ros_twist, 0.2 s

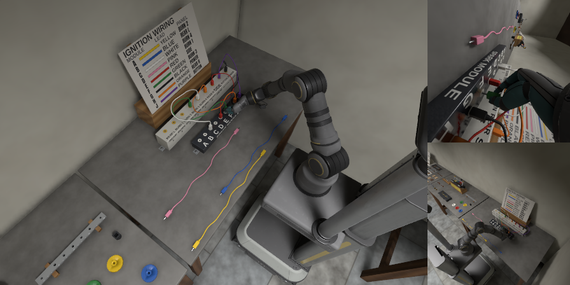R 537 -100 926, 79 4 -61, 0 100 7, 1, tips 14 30 104, 13 49 105, 6 38 53. Base. Camera 136 560 1873, 31 -43 -85, -81 -59 1

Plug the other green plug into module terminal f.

twist: {linear: {x: 0.001, y: 0.000, z: -0.026}, angular: {x: 0.00, y: 0.00, z: 0.00}}
gripper: {position: 0.000}
thumb: {thumb_x: 0.000, thumb_y: 0.000, thumb_z: 0.000}
index: {index_x: 0.000, index_y: 0.000, index_z: 0.000}
middle: {middle_x: 0.000, middle_y: 0.000, middle_z: 0.000}
cmd_vel: {linear: {x: 0.000, y: 0.000}, angular: {z: 0.00}}
